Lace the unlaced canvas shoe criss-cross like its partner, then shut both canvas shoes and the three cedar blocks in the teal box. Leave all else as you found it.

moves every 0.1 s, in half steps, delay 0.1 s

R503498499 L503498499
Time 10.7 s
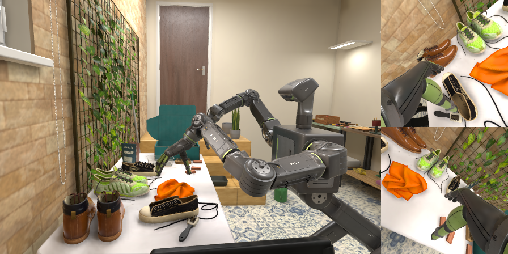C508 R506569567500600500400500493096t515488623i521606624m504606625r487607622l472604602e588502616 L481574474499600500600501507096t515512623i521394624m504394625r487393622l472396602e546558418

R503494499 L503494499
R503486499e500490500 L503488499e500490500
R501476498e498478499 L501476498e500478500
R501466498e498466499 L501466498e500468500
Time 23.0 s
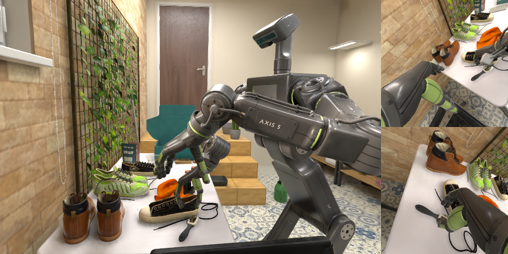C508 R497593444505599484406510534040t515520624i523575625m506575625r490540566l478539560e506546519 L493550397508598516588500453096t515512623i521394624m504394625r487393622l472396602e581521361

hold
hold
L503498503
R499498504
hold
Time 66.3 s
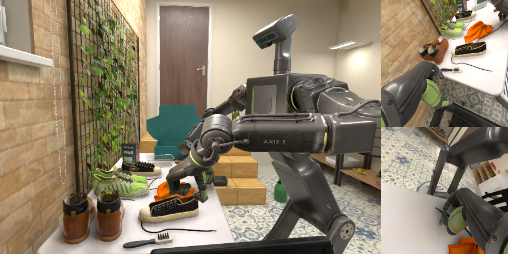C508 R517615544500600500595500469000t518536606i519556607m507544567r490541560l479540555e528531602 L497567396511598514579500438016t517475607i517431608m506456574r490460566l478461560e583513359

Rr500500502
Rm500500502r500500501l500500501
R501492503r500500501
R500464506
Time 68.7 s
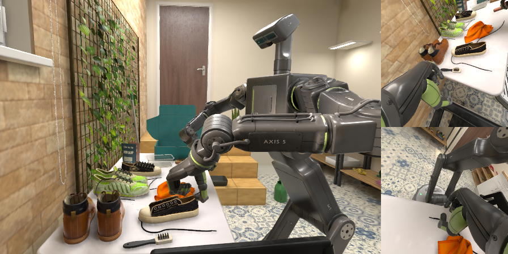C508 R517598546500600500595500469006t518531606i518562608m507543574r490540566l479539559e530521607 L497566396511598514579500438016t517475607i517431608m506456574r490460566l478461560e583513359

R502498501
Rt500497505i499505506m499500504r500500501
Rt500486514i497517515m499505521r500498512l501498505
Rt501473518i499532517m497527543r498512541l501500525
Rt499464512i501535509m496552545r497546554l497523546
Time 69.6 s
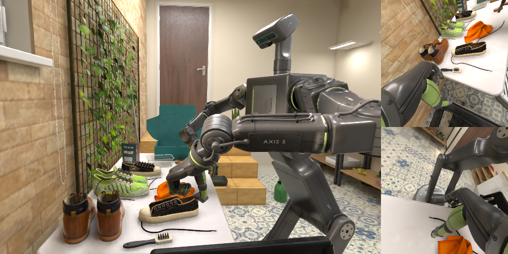C508 R517598546500600500595500469095t516490624i519603625m503597626r487597624l473586609e530521607 L497567396511598514579500438016t517475607i517431608m506456574r490460566l478461560e583513359

Rr500505499
Rl500503499
hold
hold
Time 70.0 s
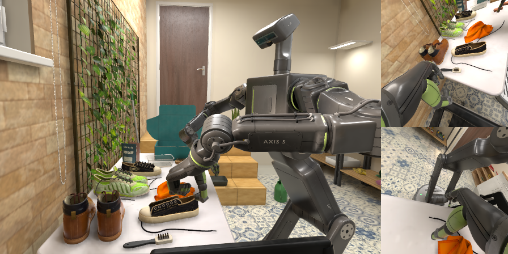C508 R517598546500600500595500469096t515488623i521606624m504606625r487607622l472602603e530521607 L497566396511598514579500438016t517475607i517431608m506456574r490460566l478461560e583513359

hold
hold
hold
R480480466500510500500t500507501i500495501m500495500r500495500l500497502
R460464431500522500500e467524472
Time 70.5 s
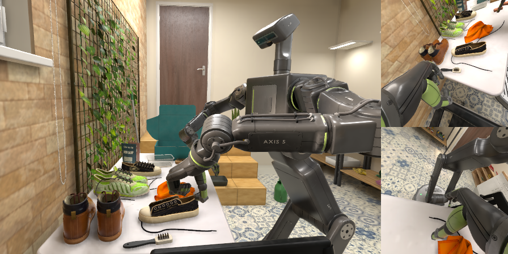C508 R517597546500600501595500468096t515488623i521605624m504606625r487607622l472604602e530521607 L497566396511598514579500438016t517475607i517431608m506456574r490460566l478461560e583513359

R451458416500528500500t500506501i500494501m500495500r500495500e458528462
R451458414500528500500t500503501i500499500m500499500r500496500l501496502e457528458
R453458414500528500500t500500501i500498500m500497500
R454458417500528500500
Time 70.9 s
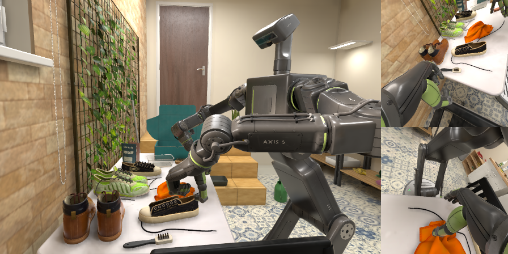C508 R506588528500600501586500449089t515496624i521599625m504601625r487600622l472600605e521527600 L497567396511598514579500438016t517475607i517431608m506456574r490460566l478461560e583513359

R454458419499528502500
R454460419499528502500
R452464416497528501500
R451472414497528501500
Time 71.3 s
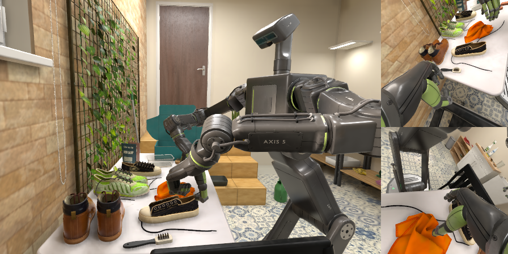C508 R495580509500600501574500432088t515495625i521598625m504599625r487599622l472599605e512531589 L497566396511598514579500438016t517475607i517431608m506456574r490460566l478461560e583513359

R449486413499528502500
R448496410500530500500
R450502411499530502500
R448504410499530502500
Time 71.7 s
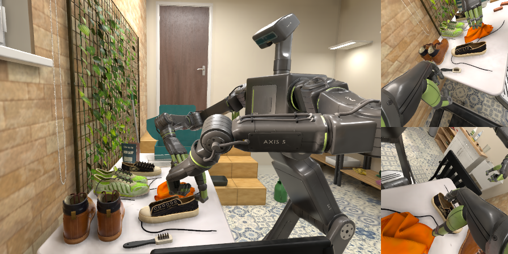C508 R483578490501600501557500418088t515495625i521598625m504599625r487599622l472599605e504535574 L497567396511598514579500438016t517475607i517431608m506456574r490460566l478461560e583513359

R447504412499530502500e473500425
R448504410499530502500
R448502410499530502500
R452504418497528501500
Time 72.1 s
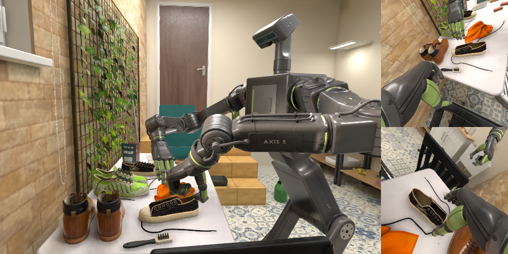C508 R472579470501600501537501407088t515495625i521598625m504599625r487599622l472599605e498535557 L497567396511598514579500438016t517475607i517431608m506456574r490460566l478461560e583513359

R470502452497516503500
R490500486499506504500
hold
R502498505
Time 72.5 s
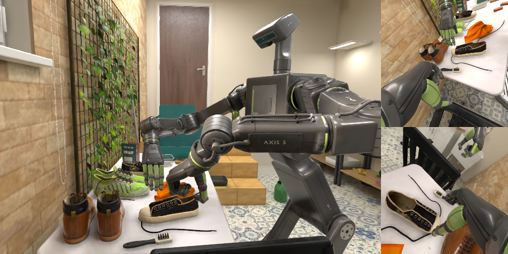C508 R466580461500600501527500404088t515495625i521598625m504599625r487599622l472599605e496535546 L497567396511598514579500438016t517475607i517431608m506456574r490460566l478461560e583513359

R509502505
R538526513
R568550525500498500500
R581558530
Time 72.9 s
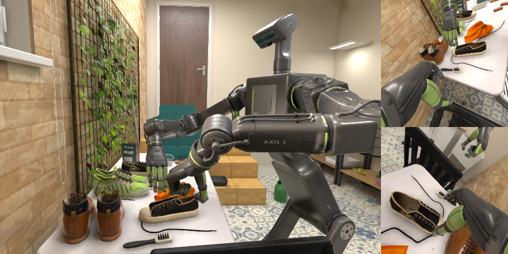C508 R471584462500600500527501404088t515495625i521598625m504599625r487599622l472599605e497537549 L497567396511598514579500438016t517475607i517431608m506456574r490460566l478461560e583513359

R573556527498498499500
R547556516
R523558508
R508558503
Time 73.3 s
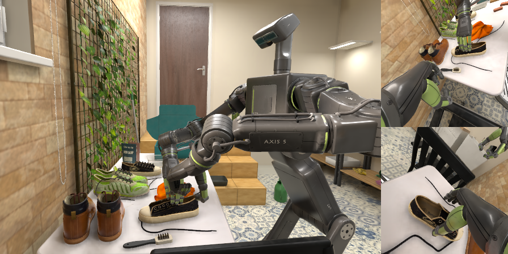C508 R484596467500600500528500404088t515495625i521598625m504599625r487599622l472599605e504545557 L498566396511598514579500438016t517475607i517431608m506456574r490460566l478461560e583513359

R501552503e507512492
R501530503
R501508503
hold
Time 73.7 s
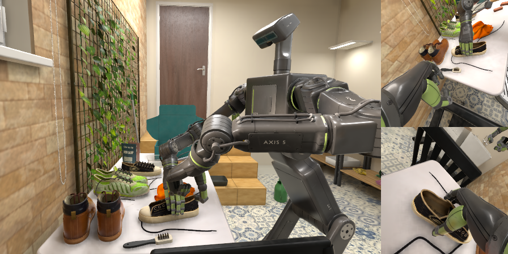C508 R484605467500600500529500404088t515495625i521598625m504599625r487599622l472599605e506548557 L497567396511598514579500438016t517475607i517431608m506456574r490460566l478461560e583513359

Rt500503500i500495500m500495500r500496500l500499501
hold
Ri500496500m500495500r500496500l500498501
Rt500502499i500496500m500495500r500495500l500495502
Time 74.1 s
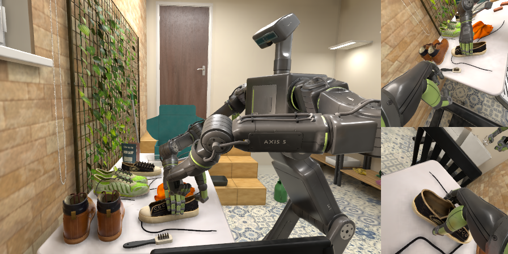C508 R485606467500600500529500404081t515498625i521593625m504594625r488595622l473597606e506548557 L497567396511598514579500438016t517475607i517431608m506456574r490460566l478461560e583513359

Rt500503499i500496500m500495500l500495502
Rt500503500i500496500m500495500r500495500l500495502
Rt500505500i500496500m500495500r500495500l500494501
Rt500506500i500495500m500495500r500495500
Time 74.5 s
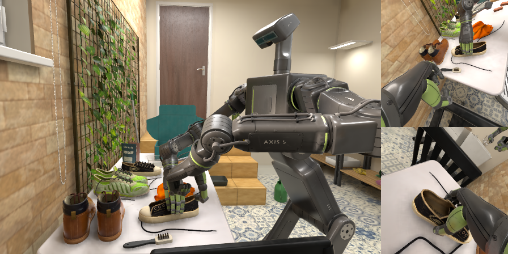C508 R485606467500600500529500404073t515501624i521589625m504588625r488590622l473590609e506548557 L497567396511598514579500438016t517475607i517431608m506456574r490460566l478461560e583513359

Rm500495500r500495500l500496500
Rt500505500i500495500m500495500r500495500l500496500
Rt500505500i500495500m500501500r500495500l500496500
Rt499500500m500501500r500501500l500496500
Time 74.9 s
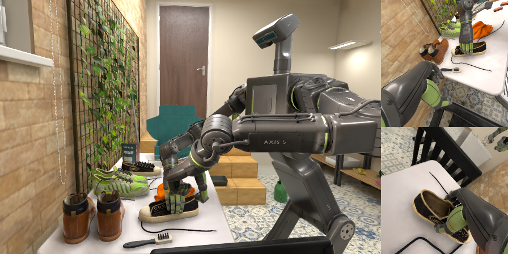C508 R485606467500600500529500404062t515506624i520583625m504584625r488585622l473583609e506548557 L497567396511598514579500438016t517475607i517431608m506456574r490460566l478461560e583513359

Rt500502500i501500500m500499500r500500499
Rt500513500i500495500m500495500r500499500
Rt501524498i500489499m500493499r500497500
Rt502531495i500485498m500491498r500496500
Ri500485498
Rt501530495i500483498m500490498r500495500l500498500
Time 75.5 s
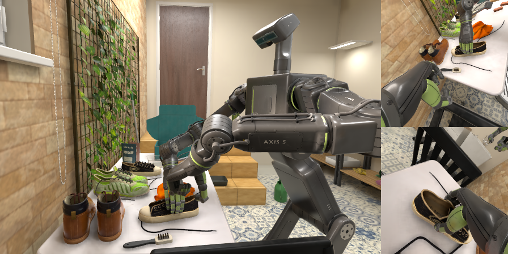C508 R485606467500600500529500404059t516509624i521582625m504584625r487585622l473580609e506548557 L497567396511598514579500438016t517475607i517431608m506456574r490460566l478461560e583513359

hold
hold
hold
hold
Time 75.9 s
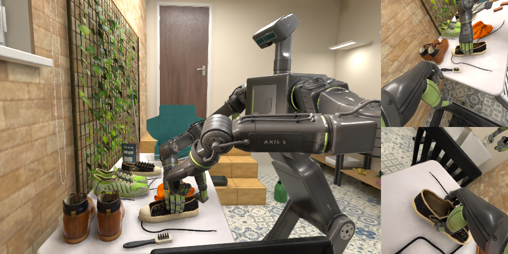C508 R485606467500600500529500404058t516509625i521582625m504584625r487584622l473579609e506548557 L497567396511598514579500438016t517475607i517431608m506456574r490460566l478461560e583513359

hold
hold
R506496502
R525484500
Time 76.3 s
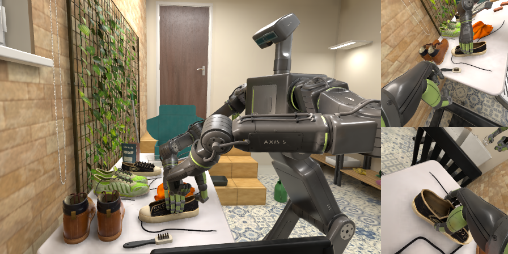C508 R485606467500600500529500404058t516509625i521582625m504584625r487584622l473579609e506548557 L497567396511598514579500438016t517475607i517431608m506456574r490460566l478461560e583513359

R549474498
R563480496500498500500
R561496495
R539510496t499530495i499483498
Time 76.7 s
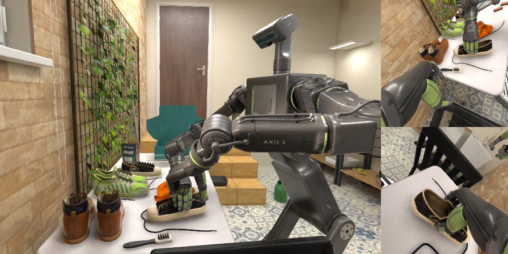C508 R493602466500600500529500404058t516509625i521582625m504583625r487584622l473579609e507548559 L497567396511598514579500438016t517475607i517431608m506456574r490460566l478461560e583513359

R515516499t499523497i499487499m500493499r501497500
R504512501t500508500i500496500m500497500r500499500
Rt500499500i501501500m500501500r500501500l500501500
Rt500497500i501503500m500503500r500503500l500503500
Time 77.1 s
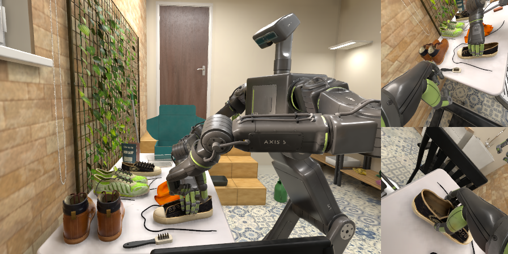C508 R498605465500600500529500404059t516509625i521582626m504584625r488584622l473579609e509550559 L497567396511598514579500438016t517475607i517431608m506456574r490460566l478461560e583513359

Rt500496500i500505500m500505500r500506500l500506500
Rt499491500i500512500m500510500r500510500l500512499
Rt499493500i500509500m500507500r500507500l500511498
Rt499496500
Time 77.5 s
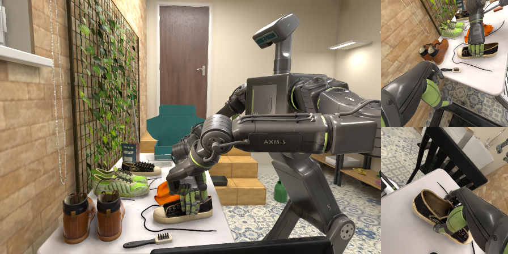C508 R498606465500600500529500404071t516503625i521589626m504589626r487590622l473586609e509550559 L497567396511598514579500438016t517475607i517431608m506456574r490460566l478461560e583513359

R501492503t499500500l500503499
R501462503
R501430503i500499500
R501414503t500501500l499502499
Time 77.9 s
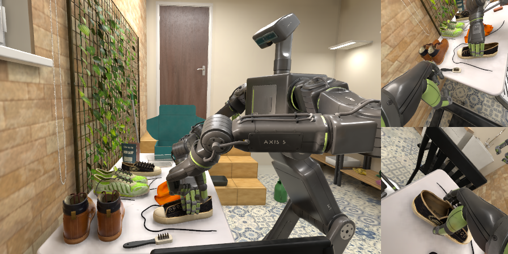C508 R498602465500600500529500404079t515499625i521594626m504593625r487594622l473593608e509549560 L497567396511598514579500438016t517475607i517431608m506456574r490460566l478461560e583513359

R501414503
R501414503
R501422503
R501450503
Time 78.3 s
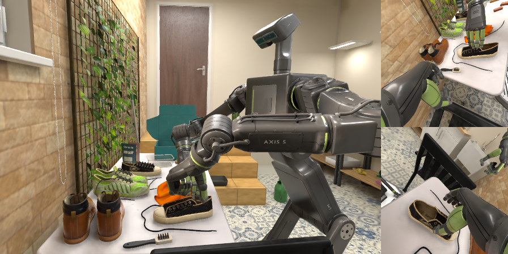C508 R498584465500600500529500404078t515500625i521593626m504593625r487594622l473592608e504543561 L497567396511598514579500438016t517475607i517431608m506456574r490460566l478461560e583513359

hold
hold
hold
Ri499501500m500499500
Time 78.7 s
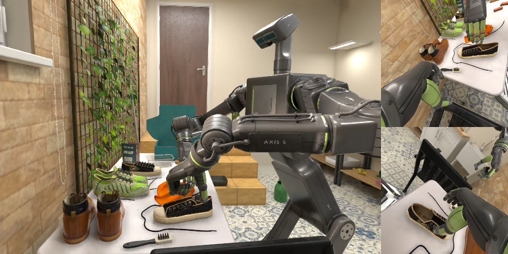C508 R498578465500600500529500404078t515500625i521593626m504593625r487594622l473592608e502541560 L497567396511598514579500438016t517475607i517431608m506456574r490460566l478461560e583513359

Rt500497500i498504500m500486497r500493499l500502499
Rt500493499i496508499m501464483r500470492l502483502
Rt500489499i495510499m502457463r502451470l505456490
Rt500490498i496508498m502466458r503456454l506447465
Rt500494499m502485470r502478455l504468451
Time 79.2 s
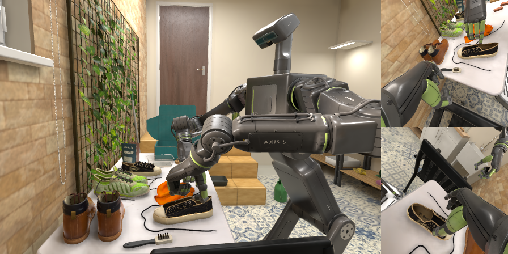C508 R498578465500600500529500404071t515494624i517601625m505558608r487562612l475571610e502541560 L497567396511598514579500438016t517475607i517431608m506456574r490460566l478461560e583513359

Rr501495473l501491465
Rm500499494l499503486
Rm500500496r500500498l501500497
Rr500500499l501500498
